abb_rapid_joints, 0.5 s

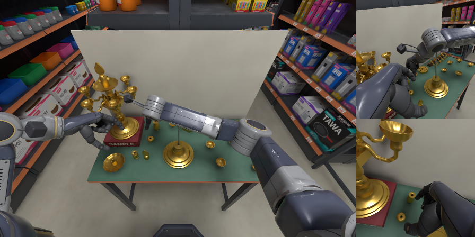R joints -3 70 -75 72 34 -77 93, 559 132 169, 2 34 -94, 97 -23 -7, 39, tips 15 9 124, 15 84 125, 6 43 74, -10 40 66, -21 39 60. L joints 82 49 -56 118 93 -87 7, 386 212 291, -6 -53 -85, -90 40 -18, 42, tips 15 -8 125, 15 -86 126, 6 -43 74, -10 -40 66, -22 -39 59. Torso joints 591. Base. Head 0 47. Camera 113 2 672, 68 0 -73, 0 -100 0
T_ROB_R: MoveAbsJ [-3.1,69.7,-75.1,72.0,33.7,-77.1,93.4], vmax, fine, tool0;
T_ROB_R: g_MoveTo 39.5;
T_ROB_R: Set_thumb [15.3,9.4,124.4];
T_ROB_R: Set_index [14.5,84.3,125.2];
T_ROB_R: Set_middle [6.2,43.5,74.0];
T_ROB_R: Set_ring [-9.8,40.4,65.7];
T_ROB_R: Set_little [-21.2,38.6,59.6];
T_ROB_L: MoveAbsJ [82.2,49.4,-55.9,118.0,93.3,-86.7,7.3], vmax, fine, tool0;
T_ROB_L: g_MoveTo 42.0;
T_ROB_L: Set_thumb [14.7,-7.7,124.6];
T_ROB_L: Set_index [14.5,-86.1,125.5];
T_ROB_L: Set_middle [6.3,-43.3,74.0];
T_ROB_L: Set_ring [-10.3,-40.2,65.6];
T_ROB_L: Set_little [-21.8,-39.4,59.2];
Set_torso [590.8];
Set_base [0.0,0.0,0.0];
Set_head [-0.1,46.9];

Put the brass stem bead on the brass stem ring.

T_ROB_R: MoveAbsJ [-5.0,56.6,-81.5,62.4,15.6,-57.0,107.6], vmax, fine, tool0;
T_ROB_R: g_MoveTo 39.4;
T_ROB_R: Set_thumb [15.3,9.6,124.3];
T_ROB_R: Set_index [14.5,84.4,125.2];
T_ROB_R: Set_middle [6.2,43.5,74.1];
T_ROB_R: Set_ring [-9.8,40.4,65.3];
T_ROB_R: Set_little [-20.7,38.7,59.0];
T_ROB_L: MoveAbsJ [82.2,49.3,-55.9,117.9,93.2,-86.7,7.1], vmax, fine, tool0;
T_ROB_L: Set_thumb [14.6,-7.8,124.6];
T_ROB_L: Set_index [14.4,-86.9,125.5];
T_ROB_L: Set_middle [6.3,-43.3,74.1];
T_ROB_L: Set_ring [-10.4,-40.3,65.2];
T_ROB_L: Set_little [-21.6,-39.5,59.5];
